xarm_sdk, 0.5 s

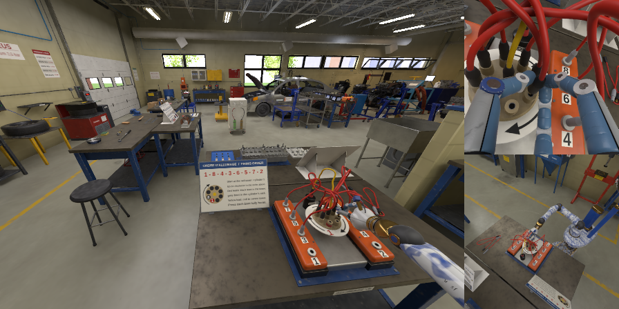R 663 -196 195, 85 26 -47, 21 -97 -15, 8, tips 0 -18 147, 8 6 144, -4 8 142. Base. Camera 29 174 753, 86 22 -46, 25 -97 0
arm.set_servo_cartesian([662.8, -195.8, 194.7, -162.8, -60.6, -2.7])
arm.set_gripper_position(50)
arm.move_thumb(0.0, -17.7, 147.1)
arm.move_index(8.4, 5.8, 143.8)
arm.move_middle(-3.7, 7.9, 142.1)
base.move(0.0, 0.0, 0.0)

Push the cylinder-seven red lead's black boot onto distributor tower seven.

arm.set_servo_cartesian([663.0, -197.0, 182.7, -164.9, -58.9, -0.8])
arm.set_gripper_position(82)
arm.move_thumb(0.0, 11.2, 130.1)
arm.move_index(-15.5, -9.1, 124.9)
arm.move_middle(10.3, -13.1, 127.1)
